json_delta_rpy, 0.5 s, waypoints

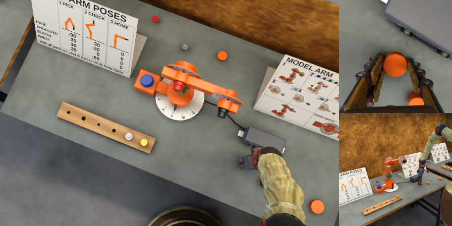R 559 -22 24, 1 1 -100, 52 -85 0, 43. Base. Camera 405 253 1417, 16 6 -99, 36 -93 0

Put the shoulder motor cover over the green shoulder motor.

{"arm": {"position": {"x": 2.7, "y": 24.1, "z": 50.0}, "rotation": {"roll": -5.2, "pitch": -2.3, "yaw": 1.0}, "grip": 0.25}}
